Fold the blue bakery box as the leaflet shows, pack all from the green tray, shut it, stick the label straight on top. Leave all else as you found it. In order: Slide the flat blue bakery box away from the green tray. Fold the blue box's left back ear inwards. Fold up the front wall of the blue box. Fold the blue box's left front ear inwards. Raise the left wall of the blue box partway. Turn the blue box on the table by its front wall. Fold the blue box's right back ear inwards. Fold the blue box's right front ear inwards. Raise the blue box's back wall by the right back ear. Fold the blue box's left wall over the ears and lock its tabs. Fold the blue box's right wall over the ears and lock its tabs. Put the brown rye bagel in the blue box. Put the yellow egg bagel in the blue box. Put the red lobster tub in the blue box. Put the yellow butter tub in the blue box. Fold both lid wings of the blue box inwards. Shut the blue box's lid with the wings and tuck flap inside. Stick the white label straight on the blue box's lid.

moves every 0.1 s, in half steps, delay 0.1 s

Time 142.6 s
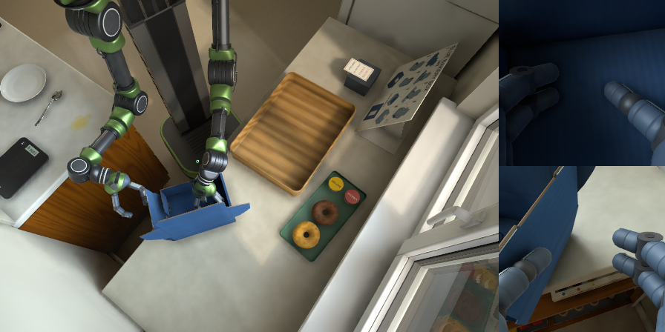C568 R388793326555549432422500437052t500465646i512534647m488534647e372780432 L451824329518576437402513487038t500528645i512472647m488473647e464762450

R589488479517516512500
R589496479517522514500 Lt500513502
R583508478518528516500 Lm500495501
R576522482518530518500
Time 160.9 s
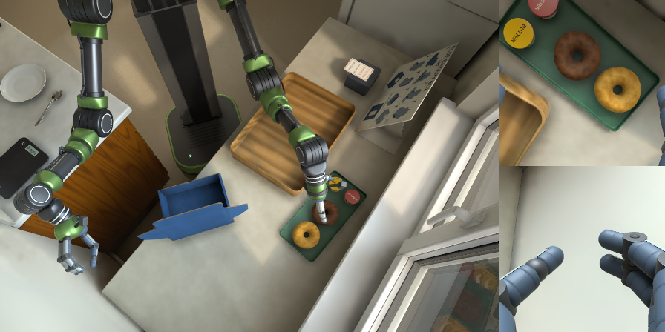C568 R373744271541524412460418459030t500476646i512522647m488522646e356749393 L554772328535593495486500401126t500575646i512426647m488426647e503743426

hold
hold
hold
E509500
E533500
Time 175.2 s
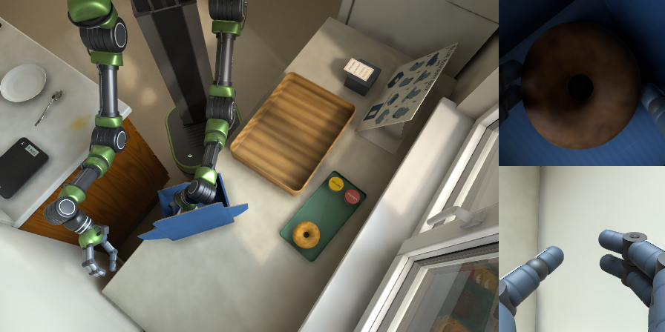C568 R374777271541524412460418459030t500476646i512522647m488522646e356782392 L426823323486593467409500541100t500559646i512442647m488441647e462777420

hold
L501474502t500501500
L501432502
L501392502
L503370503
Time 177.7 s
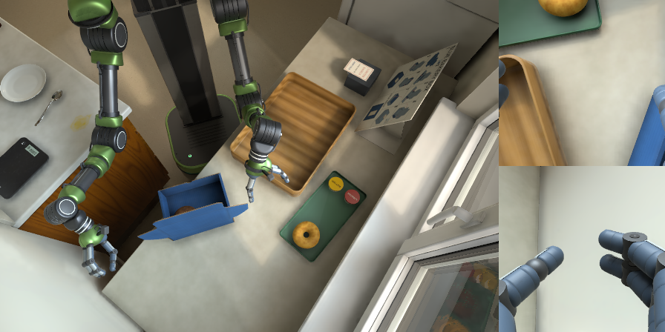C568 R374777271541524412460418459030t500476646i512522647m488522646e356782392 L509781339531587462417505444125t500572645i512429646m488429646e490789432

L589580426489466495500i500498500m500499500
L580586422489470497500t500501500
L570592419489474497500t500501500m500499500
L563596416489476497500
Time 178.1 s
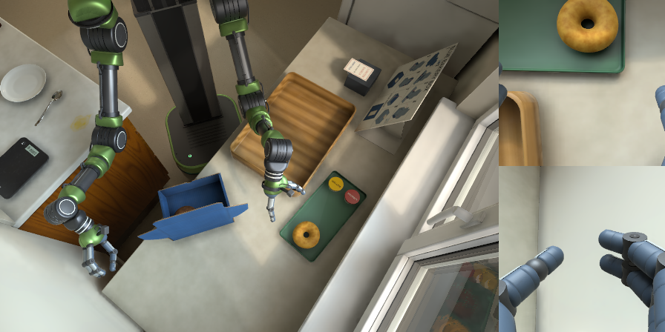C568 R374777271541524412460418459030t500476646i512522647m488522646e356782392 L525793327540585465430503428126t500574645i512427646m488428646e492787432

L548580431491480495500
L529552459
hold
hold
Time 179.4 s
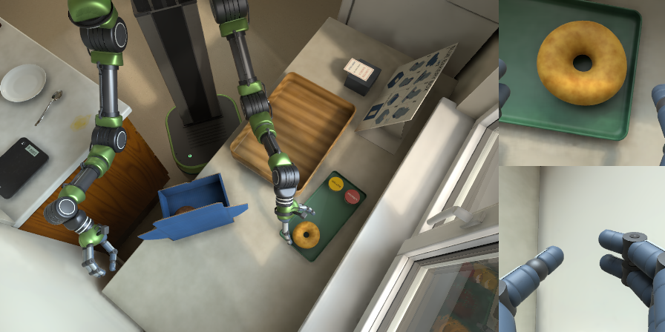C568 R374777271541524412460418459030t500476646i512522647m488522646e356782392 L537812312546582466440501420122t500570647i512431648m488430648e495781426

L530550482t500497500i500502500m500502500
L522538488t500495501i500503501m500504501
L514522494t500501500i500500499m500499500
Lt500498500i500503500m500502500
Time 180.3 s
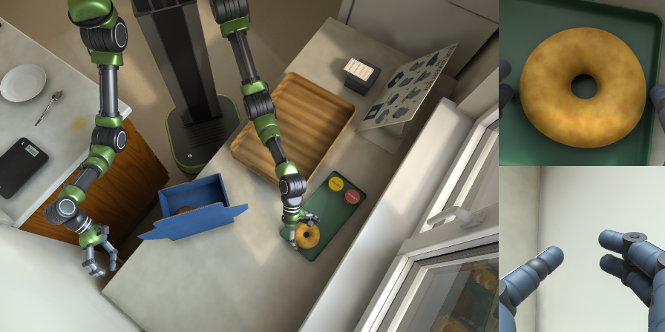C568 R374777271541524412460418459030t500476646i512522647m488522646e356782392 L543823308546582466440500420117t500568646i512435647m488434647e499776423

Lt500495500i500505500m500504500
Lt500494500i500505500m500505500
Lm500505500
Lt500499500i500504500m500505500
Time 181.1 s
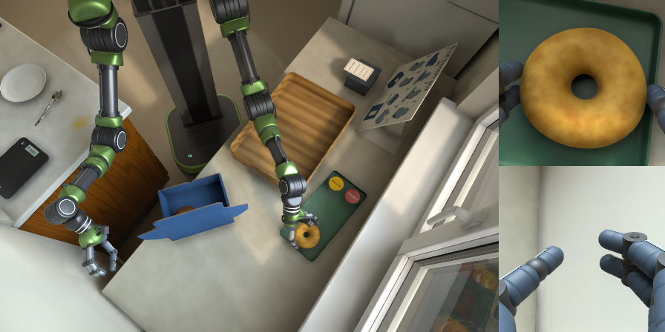C568 R374777271541524412460418459030t500476646i512522647m488522646e356782392 L543823308546582466440501420100t500563645i512446647m488445647e498776423

Li500505500m500505500
Li500499500m500505500
Lt500498500i500501500m500501500
Lt500494501i500503500m500502500
Lt500490502i500507501m500504501
Lm500505501
Li500506500m500506500
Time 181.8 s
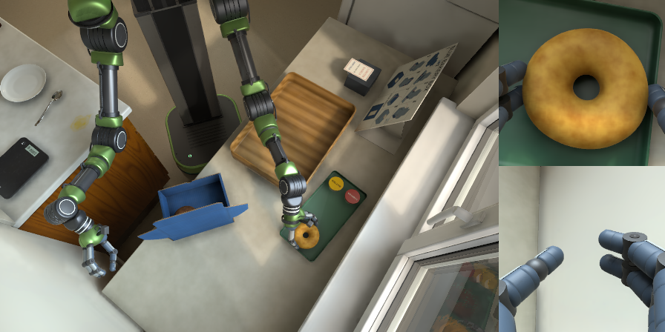C568 R374777271541524412460418459030t500476646i512522647m488522646e356782392 L543823308546582466440501420096t500562645i512448647m488448647e498776423

Li500506500
Lm500506500
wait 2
L499454502
L499410502
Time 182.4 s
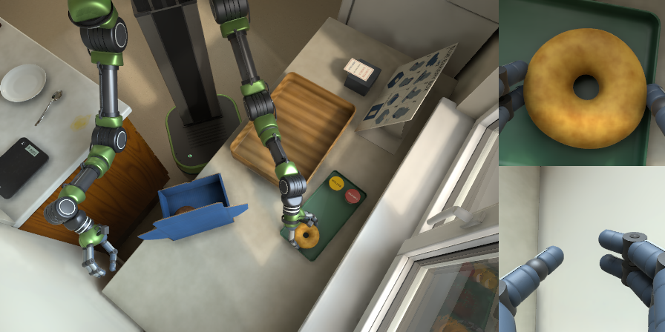C568 R374777271541524412460418459030t500476646i512522647m488522646e356782392 L543823308546582466440500420094t500561646i512449647m488449647e498776423

L496372505
L488364511
L473366521500498500500
L458372529
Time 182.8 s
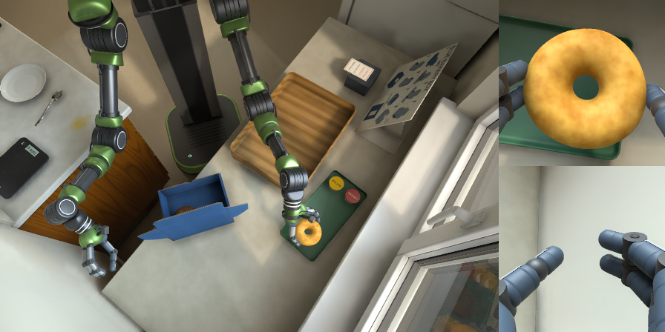C568 R374777271541524412460418459030t500476646i512522647m488522646e356782392 L542804309546582466440500420094t500560646i512449647m488449647e498775422

L442380541500496500500
L429388550500494500500
L420396559500494500500
L414402564500494500500
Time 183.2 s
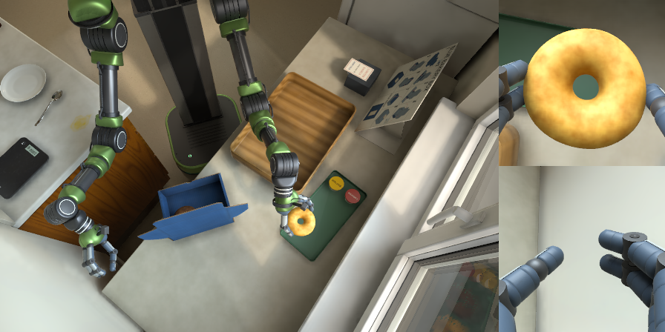C568 R374777271541524412460418459030t500476646i512522647m488522646e356782392 L532784315547582466441500419094t500560646i512449647m488449647e495776422

L409410567500494500500
L406416570500492500500
L401424573500492500500
L397434573502492501500
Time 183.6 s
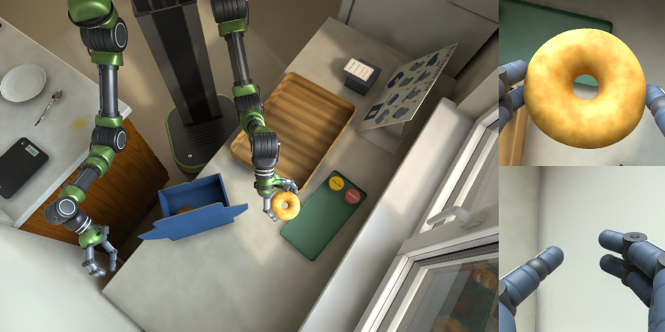C568 R374777271541524412460418459030t500476646i512522647m488522646e356782392 L518769325548581468444500417094t500560646i512449647m488449647e488779423

L390446574501492502500
L386458572501490502500
L381478569502490501500
L377498561500490500500
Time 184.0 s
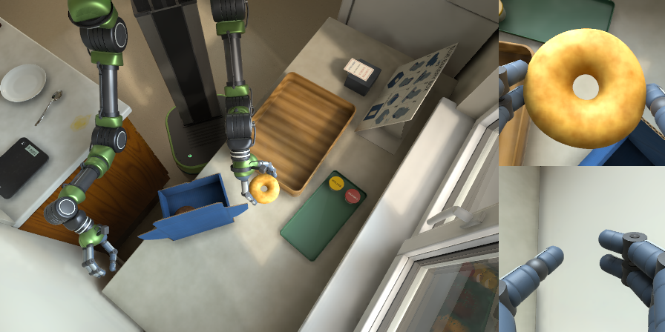C568 R374777271541524412460418459030t500476646i512522647m488522646e356782392 L500761337549582470448499414094t500560646i512449647m488449647e479782423

L375526548500490500500
L378548532500488500500
L386570512502490501500
L393584495502490501500
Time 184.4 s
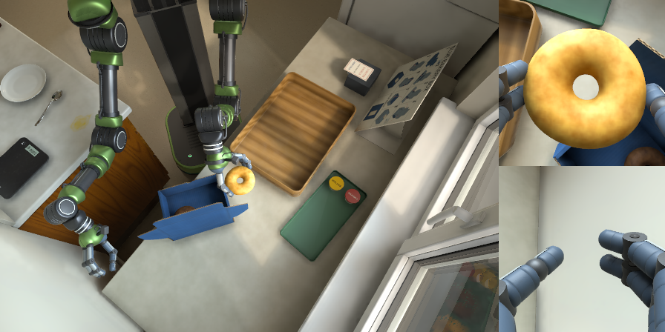C568 R374777271541524412460418459030t500476646i512522647m488522646e356782392 L479765344551582473454500411094t500560646i512449647m488449647e467786428

L402594479500492500500
L409600469500492500500
L416600460500494500500
L422602454500494500500
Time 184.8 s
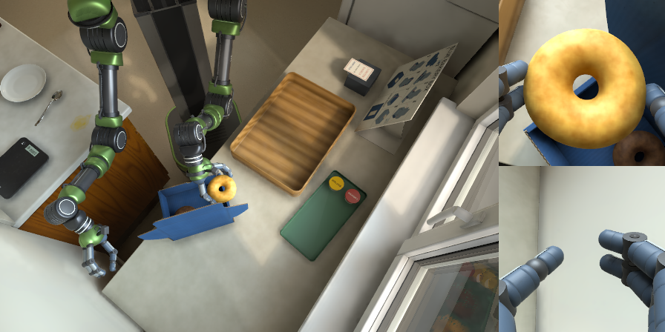C568 R374777271541524412460418459030t500476646i512522647m488522646e356782392 L463781340552582477458501409094t500560646i512449647m488449647e458790433

L434606455
L447610461
L468620476498498501500
L485624487
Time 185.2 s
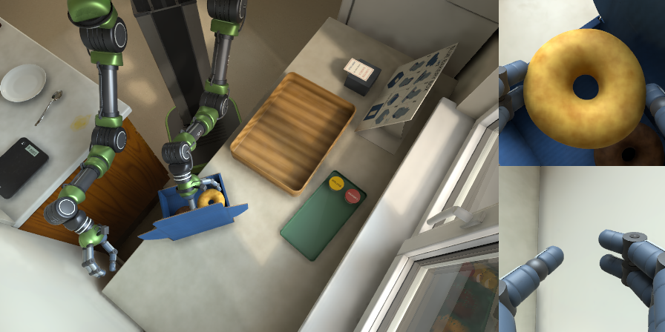C568 R374777271541524412460418459030t500476646i512522647m488522646e356782392 L452799333553582478460501408094t500560646i512449647m488449647e454791435

L497614497
L499596502
L501574502
L501556504
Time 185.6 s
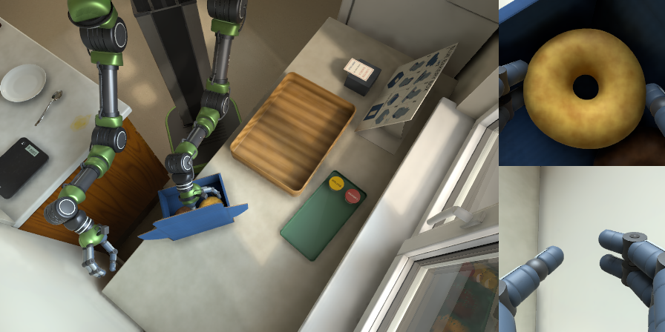C568 R374777271541524412460418459030t500476646i512522647m488522646e356782392 L451817332553582478461500408094t500560646i512449647m488449647e454794439

L501534502
hold
hold
hold
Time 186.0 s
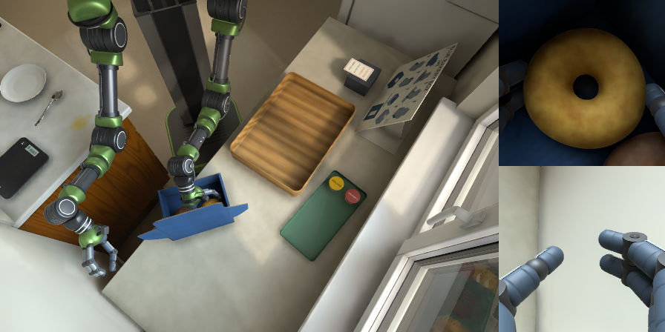C568 R374777271541524412460418459030t500476646i512522647m488522646e356782392 L451823332553582478461500408094t500560646i512449647m488449647e455796441

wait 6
L501500502t500496500i500504500m500504500
Lt500499500i500501500m500501500
Lt500501500i500499500m500499500
Lt500502500i500498500m500498500
Lt500503500i500496500m500496500
Lt500504500i500495500m500495500
Lt500505500i500491500m500491500
Lt500502500m500492500
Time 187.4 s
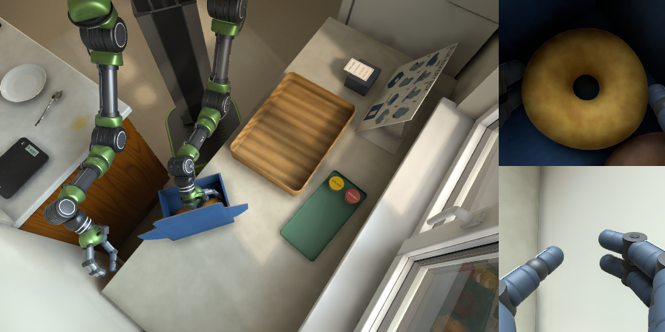C568 R374777271541524412460418459030t500476646i512522647m488522646e356782392 L451823332553582478461500408103t500565645i512445647m488445647e455796441

Lt500498500
Lt500496500
L501490502
L501452502
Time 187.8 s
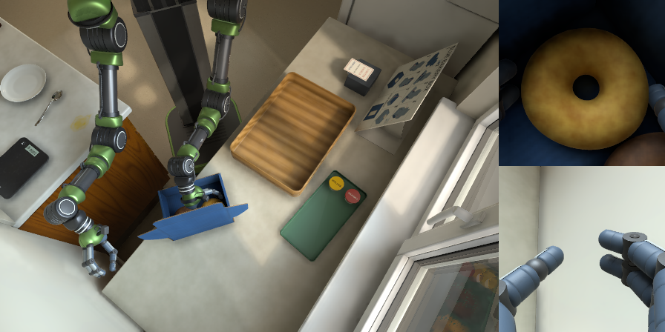C568 R374777271541524412460418459030t500476646i512522647m488522646e356782392 L451823332553582478461500408108t500564645i512439647m488438647e455796441

L501406502
L501374502
L508364507t500499500
L533382522504498501500
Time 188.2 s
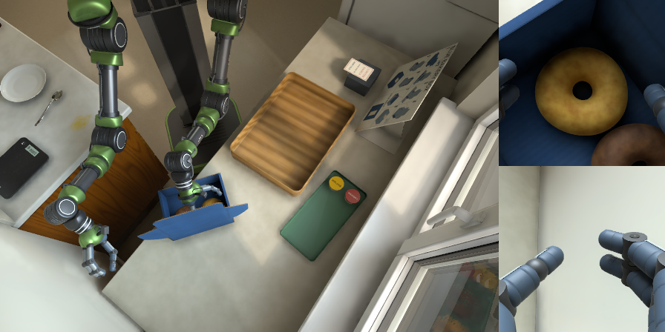C568 R374777271541524412460418459030t500476646i512522647m488522646e356782392 L451806332553582477461500408107t500563645i512438647m488438647e454793437

L563406540506498502500i500501500
L592430557508496502500t500495501i500504501m500503501
L612444565509494505500t500498500i500502500m500503500
L625454563511492505500t500497500i500502500m500502500
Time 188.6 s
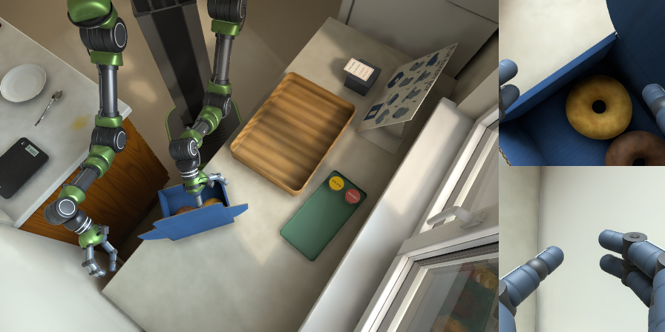C568 R374777271541524412460418459030t500476646i512522647m488522646e356782392 L461794338552583480462502408104t500561646i512440647m488439647e456792436

L631458556510492507500m500501500
L636460547510492507500t500497500i500501500m500501500
L639464538510492509500t500494500i500504500m500504500
L644468529509492511500t500499500i500501500m500500499
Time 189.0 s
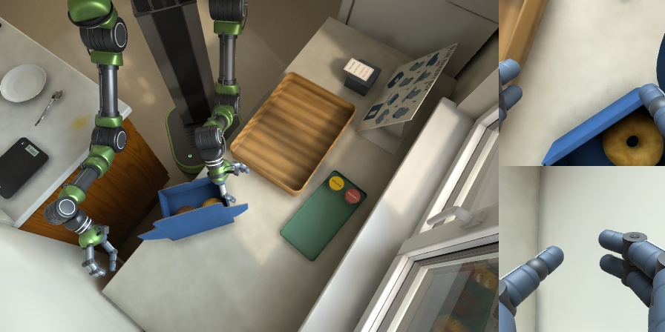C568 R374777271541524412460418459030t500476646i512522647m488522646e356782392 L483787347549586487466506406099t500558646i512442647m488441647e466794436

L647474519507490511500t500495500i500504500m500503500
L650480509507490511500t500501500i500501500m500501500
L650486501505490510500i500502500m500503500
L650494495505490512500t500501500
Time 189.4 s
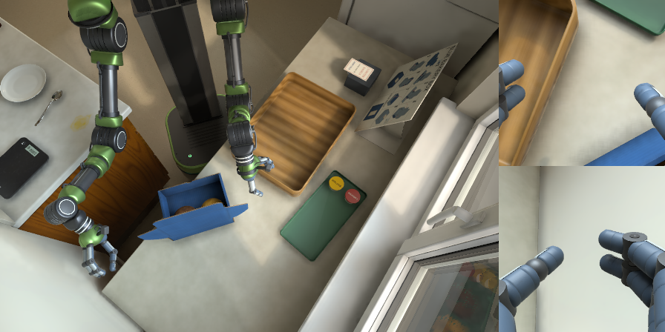C568 R374777271541524412460418459030t500476646i512522647m488522646e356782392 L506783349544590494470508405093t500555646i512444647m488444647e478791433

L649502490502490513500t500499500i500502500m500503500
L650508488500490513500t500496500i500502500
L650514487498492512500t500498500i500502500m500502500
L648522488499492510500t500497500i500502500m500503500
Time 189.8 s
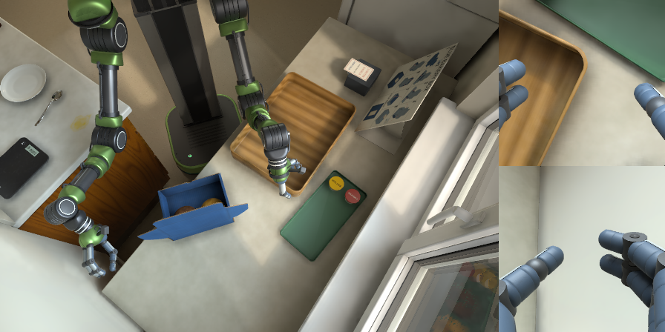C568 R374777271541524412460418459030t500476646i512522647m488522646e356782392 L531784347537593498475508403090t500554646i512446647m488446647e492786430

L646528487497492510500t500499500i500502500m500502500
L645536491497490510500t500497500i500502500m500502500
L644542493495490511500t500499500i500502500m500502500
L641550496495490511500t500497500i500502500m500503500
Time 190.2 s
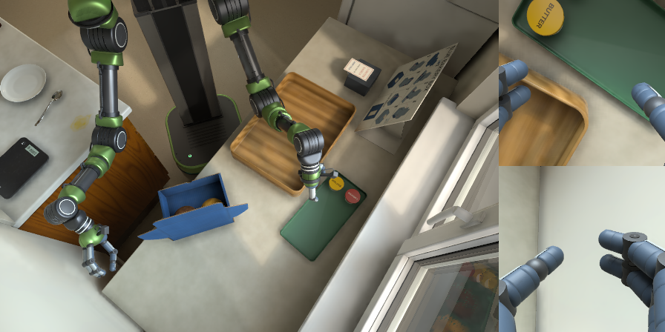C568 R374777271541524412460418459030t500476646i512522647m488522646e356782392 L555789345532595499480506402086t500552646i512448647m488448647e505780429

L638556500495490511500t500499500i500502500m500502500
L632564504493490508500t500496500i500502500m500503500
L623564508493490508500t500501500m500501500
L588548507t500501500
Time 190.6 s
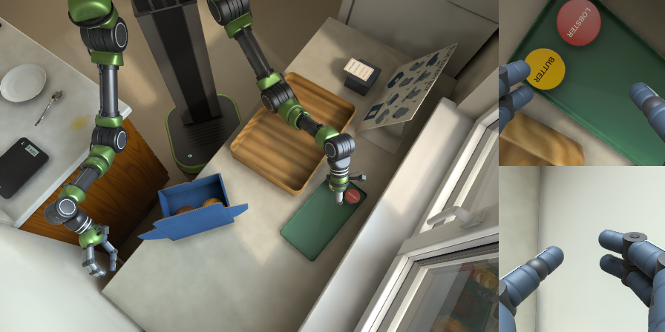C568 R374777271541524412460418459030t500476646i512522647m488522646e356782392 L577799344526597498485502401081t500549646i512450647m488451647e517772430

L546524506495496503500m500499500
hold
hold
hold
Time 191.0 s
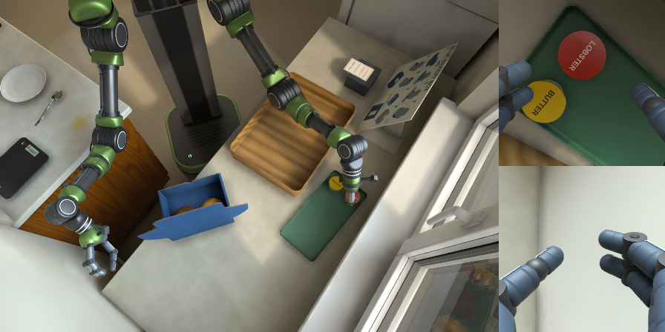C568 R374777271541524412460418459030t500476646i512522647m488522646e356782392 L586803345524597497488500401083t500551646i512450647m488451647e523768431

L499498502
L506516502t500498500i500501500m500502500
L515546505t500495500i500504500m500504500
L522568504t500499500i500501500m500501500
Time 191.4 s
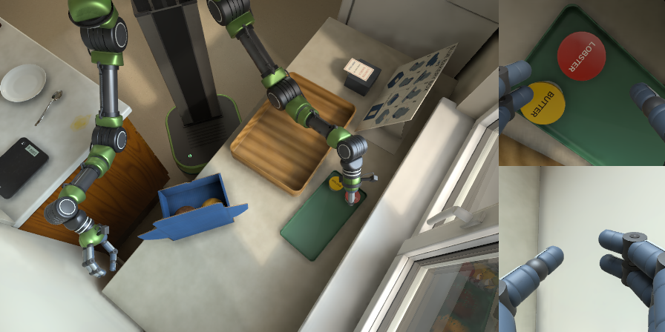C568 R374777271541524412460418459030t500476646i512522647m488522646e356782392 L586805345524597497488500401082t500550646i512451647m488451647e523768431

L522574504t500496500i500504500m500504500
L518568503t500497500i500503500
L516560503t500497500i500502500m500502500
L511548503t500493500i500505500m500505500
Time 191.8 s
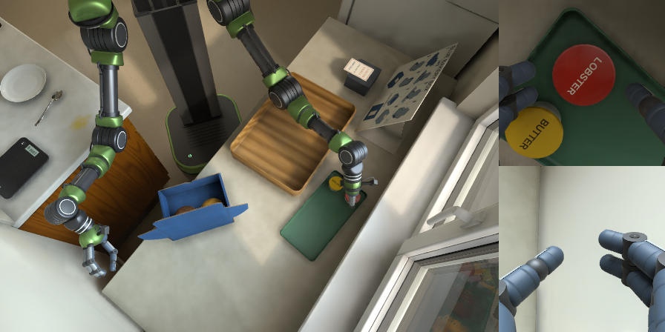C568 R374777271541524412460418459030t500476646i512522647m488522646e356782392 L590817345524597497488500401074t500546646i512454647m488455647e524768432

Lt500498500i500501500m500502500
L501512502t500495500i500504500m500505500
Lt500502500i500501500m500499500
Lt500495500i500505500m500505500
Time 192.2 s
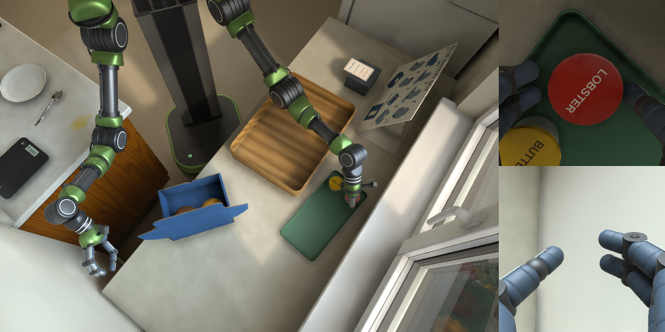C568 R374777271541524412460418459030t500476646i512522647m488522646e356782392 L591822345524597497488500401067t500542646i512457647m488458647e525767432

Lt500495500i500505500m500505500
Lt500495500i500505500
Lt500495500i500505500m500505500
Lt500495500i500505500m500505500
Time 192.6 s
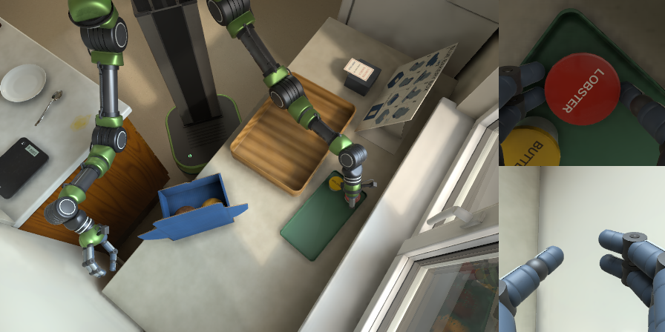C568 R374777271541524412460418459030t500476646i512522647m488522646e356782392 L591822345524597497488500401058t500537646i512462647m488462647e525767432

Lt500495500i500505500m500505500
Lt500498500i500505500m500505500
Lt500501500i500500499m500505500
Lt500497500i500501500m500501500
Lt500493498i500503499m500502499
